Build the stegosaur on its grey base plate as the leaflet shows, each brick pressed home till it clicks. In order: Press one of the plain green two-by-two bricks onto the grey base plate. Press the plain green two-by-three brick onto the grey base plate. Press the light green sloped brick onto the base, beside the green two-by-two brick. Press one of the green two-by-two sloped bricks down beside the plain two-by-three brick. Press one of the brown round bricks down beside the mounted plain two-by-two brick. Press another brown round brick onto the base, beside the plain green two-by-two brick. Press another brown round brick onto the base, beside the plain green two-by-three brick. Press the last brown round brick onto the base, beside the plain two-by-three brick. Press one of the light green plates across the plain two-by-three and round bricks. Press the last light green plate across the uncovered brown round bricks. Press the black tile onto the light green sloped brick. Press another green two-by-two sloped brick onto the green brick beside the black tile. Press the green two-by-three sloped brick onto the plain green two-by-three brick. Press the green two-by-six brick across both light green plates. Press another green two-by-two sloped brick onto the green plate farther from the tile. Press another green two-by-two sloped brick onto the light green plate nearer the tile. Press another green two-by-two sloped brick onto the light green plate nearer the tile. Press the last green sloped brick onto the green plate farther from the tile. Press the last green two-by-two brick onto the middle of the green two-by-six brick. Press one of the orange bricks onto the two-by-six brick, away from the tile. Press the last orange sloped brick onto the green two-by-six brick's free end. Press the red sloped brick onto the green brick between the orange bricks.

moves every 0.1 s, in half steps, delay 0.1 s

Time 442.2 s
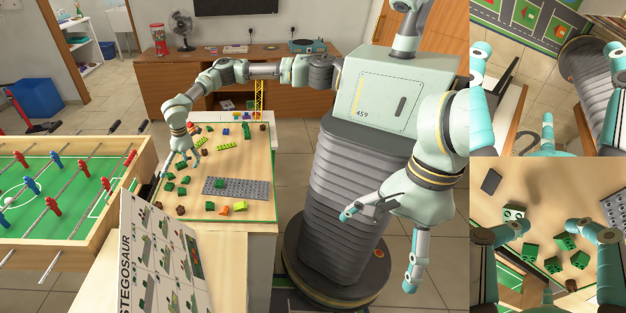C539 R436661446501600500523500403104t500466647i529517647m402556627e482588492 L562600314500600500422500562142t500582647i571459647m429459647e630551314

R451504528501524501500
R472502515
hold
hold
hold
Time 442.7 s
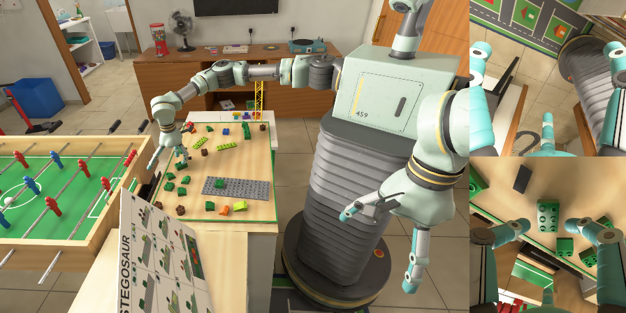C539 R428661452500600500509500400104t500466647i529517647m402556627e481588490 L562600314500600500422500562142t500582647i571459647m429459647e630551314

hold
R500512497499502501500
R503524497
R501534499
R501538499
R500534497
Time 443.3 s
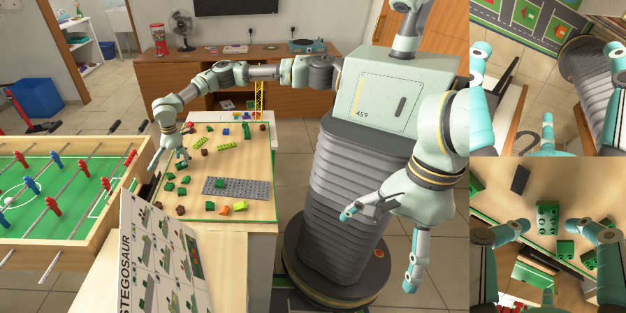C539 R428664452500600500508500400104t500466647i529517647m402556627e482590490 L562600314500600500422500562142t500582647i571459647m429459647e630551314

R500528497
hold
R499508499
hold
hold
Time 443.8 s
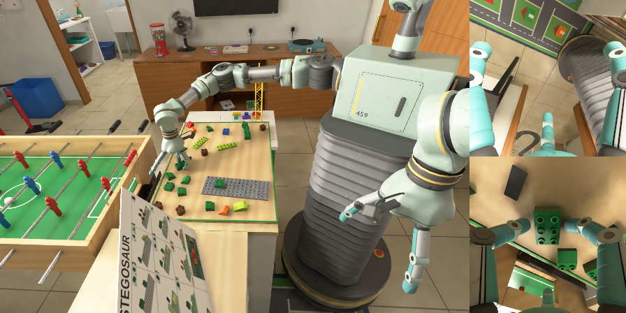C539 R428669452500600500508500400104t500466647i529517647m402556627e482592489 L562600314500600500422500562142t500582647i571459647m429459647e630551314

Rt500509500i493495500
hold
hold
hold
Rt500504499i496498499
Rt500506497i495498498
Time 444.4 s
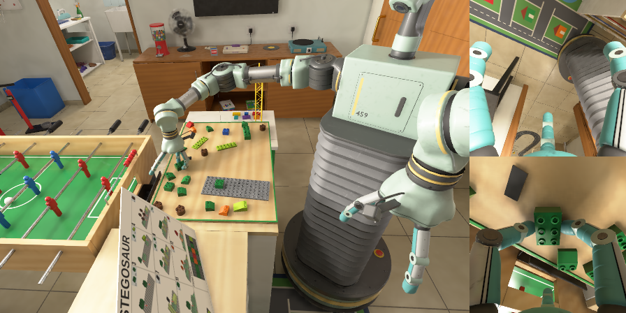C539 R428669452500600500508500400094t500474647i523513647m402556627e482592489 L562600314500600500422500562142t500582647i571459647m429459647e630551314

Rt500507496i494497497
Rt500507497i494495497
Rt500505498i494492496
Rt500504499i495489496
hold
